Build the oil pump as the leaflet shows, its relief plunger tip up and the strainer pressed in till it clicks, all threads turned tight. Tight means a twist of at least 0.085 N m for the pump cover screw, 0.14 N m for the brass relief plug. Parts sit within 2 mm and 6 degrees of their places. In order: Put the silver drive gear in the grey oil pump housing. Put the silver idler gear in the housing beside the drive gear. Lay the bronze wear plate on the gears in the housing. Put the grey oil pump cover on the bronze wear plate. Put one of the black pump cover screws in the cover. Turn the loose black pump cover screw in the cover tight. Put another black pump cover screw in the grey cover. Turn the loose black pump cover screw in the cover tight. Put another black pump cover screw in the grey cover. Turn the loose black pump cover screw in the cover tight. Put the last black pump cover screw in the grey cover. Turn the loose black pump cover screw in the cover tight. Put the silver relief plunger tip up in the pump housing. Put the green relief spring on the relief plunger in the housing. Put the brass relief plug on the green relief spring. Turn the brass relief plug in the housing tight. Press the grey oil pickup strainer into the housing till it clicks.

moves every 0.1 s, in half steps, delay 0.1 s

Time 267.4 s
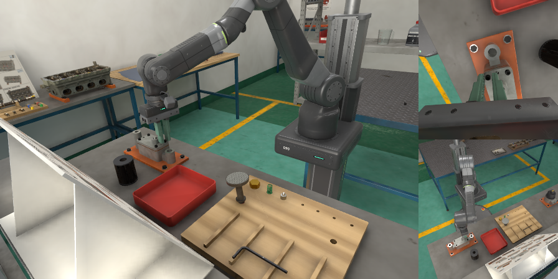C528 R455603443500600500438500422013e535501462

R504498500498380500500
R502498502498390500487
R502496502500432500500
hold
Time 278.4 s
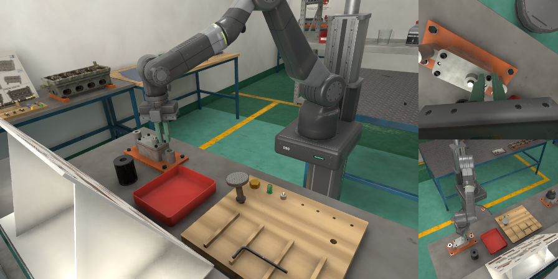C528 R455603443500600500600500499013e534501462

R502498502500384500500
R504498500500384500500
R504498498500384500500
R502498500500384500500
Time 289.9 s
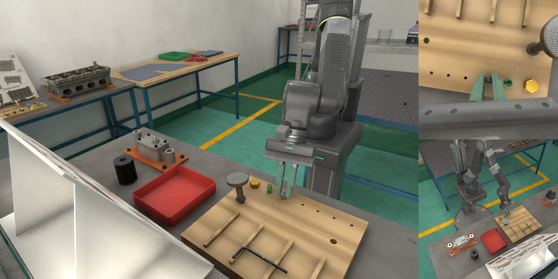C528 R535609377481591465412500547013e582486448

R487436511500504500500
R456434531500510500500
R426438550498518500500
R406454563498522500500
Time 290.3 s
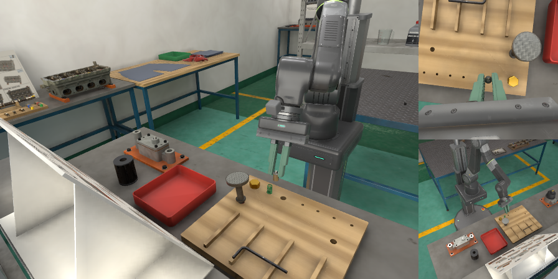C528 R528597382479591465415500552013e583483456

R399470568500524500500
R397480570500524502500
R397484572500524502500
R399488574500524502500
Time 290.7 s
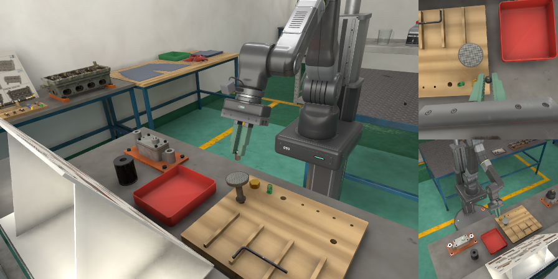C528 R506590397473591469425501566013e578481463

R399490574500524502500
R399490576500524502500
R400492578500524502500
R402494578500524500500
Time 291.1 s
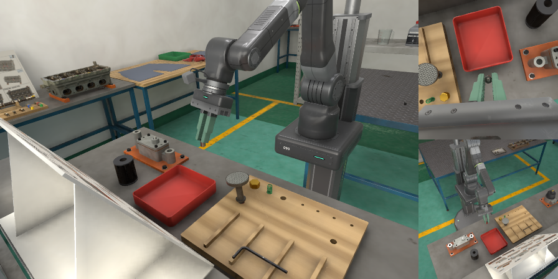C528 R481588415467591474440501580013e568483466

R402496578500524500500
R402496580502524502500
R404496581502524502500
R406496581500524500500
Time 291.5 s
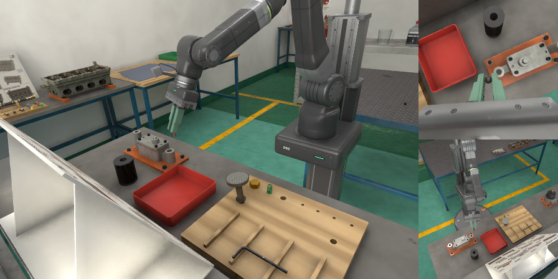C528 R462587430464591480453501588013e560485468

R406498581500526500500
R408502583502526500500
R410504581502524500500
R421506572502522500500
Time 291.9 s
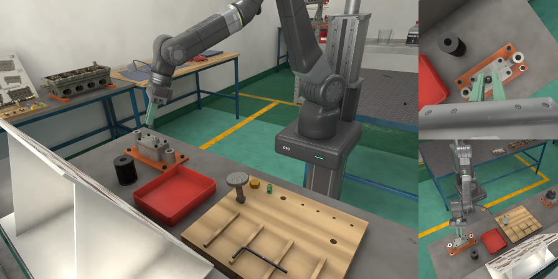C528 R439588450461592488472501596013e543493471

R434510559502518500500
R455516542502514502500
R474520528500508502500
R489520513
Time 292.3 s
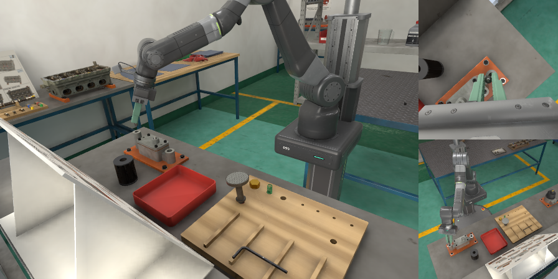C528 R428591460461592493482500598013e534498472

R498518504500502500500
R502510500
hold
hold
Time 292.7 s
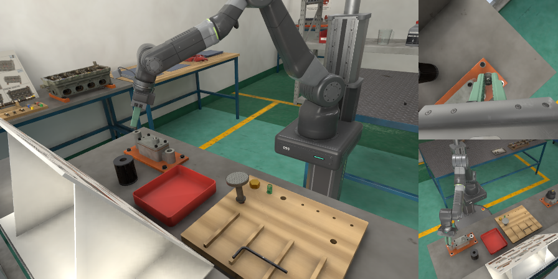C528 R427594461461592493483500599013e533500472

hold
hold
R504496498
R506496498
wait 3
R502500500
R502504500
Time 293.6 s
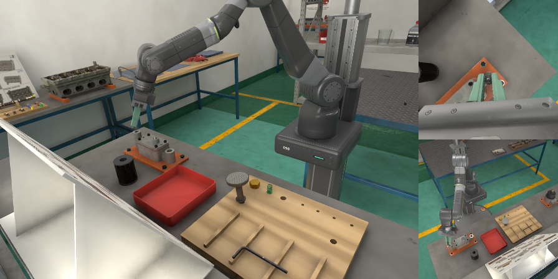C528 R427594460461592493483500599013e533499472

R502506500502498500500
R502508500
R502508500
R502506500
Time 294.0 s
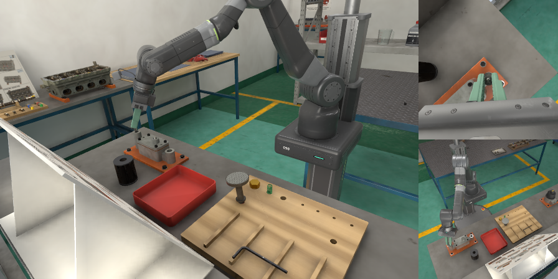C528 R427596460461592494482499598013e532500472

R502506500
R502508500
R502508500
R502512500
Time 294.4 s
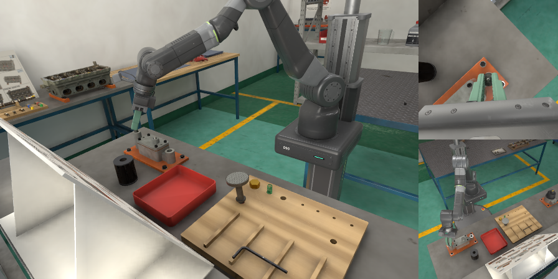C528 R427597460461592494482499598013e532501471

R502498500
hold
hold
hold
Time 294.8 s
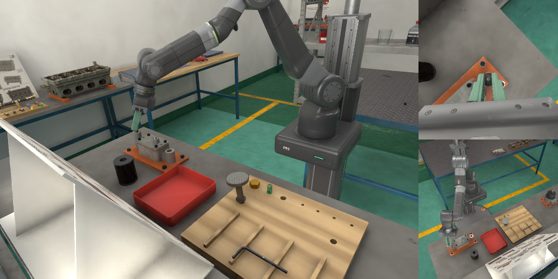C528 R427597460461592494482499598013e532501472

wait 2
R502498500
R502500500498500506500
R502504502497500508500
R502506502
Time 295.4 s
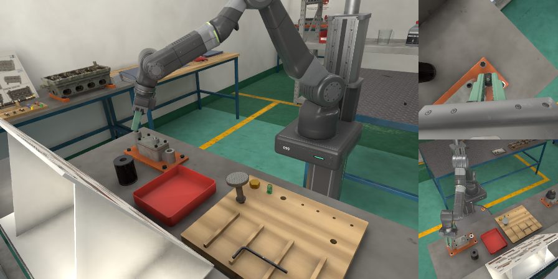C528 R427598460458591493482500598013e532500472

R500506500
R500506500
hold
hold
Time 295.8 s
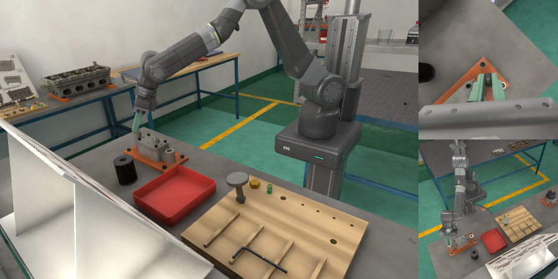C528 R427599460458590492482500598013e532501472

hold
R502498500
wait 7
R502498500500500500510
hold
hold
hold
hold
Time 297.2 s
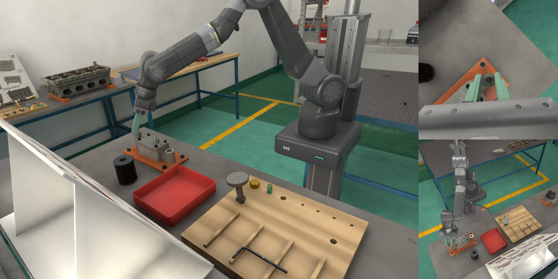C528 R427599460458591493482500598023e532501472

hold
R504494500
R504484500
R508472495500498500500
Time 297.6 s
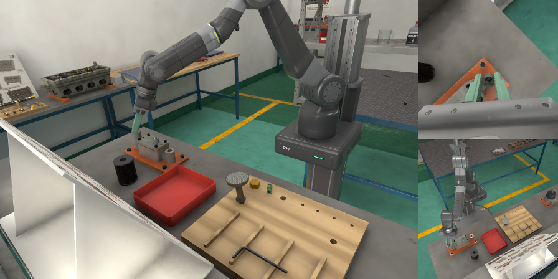C528 R427599460458591493482500598023e532500472

R527472482500494500500
R547476464500490500503
R572484444502484500500
R589490431502478498500
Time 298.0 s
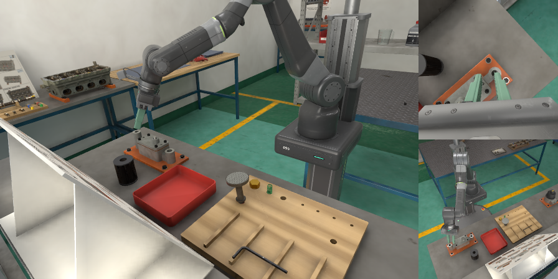C528 R432594456459591491478500598023e537497471

R597496427500476498500
R597498427500478498500
R599498428500478498500
R599500426500476500500
